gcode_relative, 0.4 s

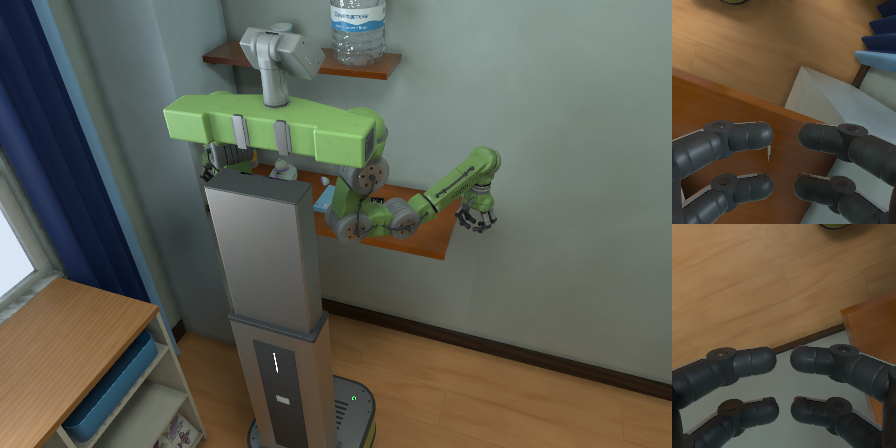R 369 -485 1079, 0 0 -100, 34 94 0, 8, tips 18 -12 130, 18 12 130, -18 12 131, -18 -11 131. L 368 484 1070, 1 0 -100, -34 94 0, 14, tips 18 15 131, 18 -14 130, -18 -14 130, -18 15 130. Base. Camera -962 -558 2093, 73 31 -61, 36 -93 -4

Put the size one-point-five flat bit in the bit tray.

T1 G91 G1 X0.1 Y-0.2 Z-0.1 A0.0 B0.0 C0.0 S7.3
T2 G91 G1 X48.1 Y8.6 Z-39.7 A0.0 B0.2 C-1.4 S14.0
